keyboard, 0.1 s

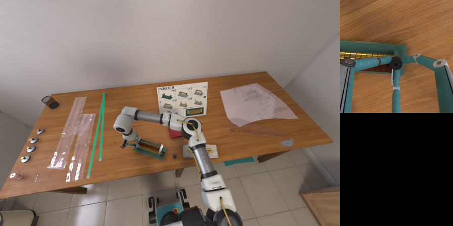R -246 866 337, 0 100 0, -71 0 70, 19, tips 0 -17 198, 13 8 198, -14 8 198. Camera 1763, 0 82 58, 100 0 0

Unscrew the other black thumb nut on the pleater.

> index 1 0 1
